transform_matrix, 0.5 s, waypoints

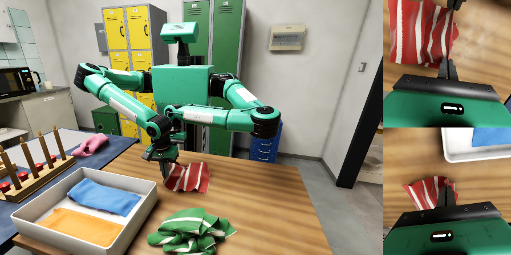R 532 73 74, -9 2 -100, 7 -100 -3, 3. L 410 56 74, 21 0 -98, 7 -100 1, 4. Base. Camera 1081 338 516, -89 -25 -38, -27 96 0
right matrix: 0.993 0.071 -0.089 0.532 0.074 -0.997 0.020 0.073 -0.088 -0.026 -0.996 0.074; gripper: 0.003
left matrix: 0.975 0.074 0.211 0.410 0.074 -0.997 0.005 0.056 0.210 0.011 -0.978 0.074; gripper: 0.004
base: 0.000 0.000 0.000

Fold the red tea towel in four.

right matrix: 0.993 0.071 -0.089 0.532 0.073 -0.997 0.020 0.074 -0.088 -0.026 -0.996 0.082; gripper: 0.005
left matrix: 0.975 0.071 0.210 0.410 0.073 -0.997 0.001 0.057 0.209 0.014 -0.978 0.082; gripper: 0.000
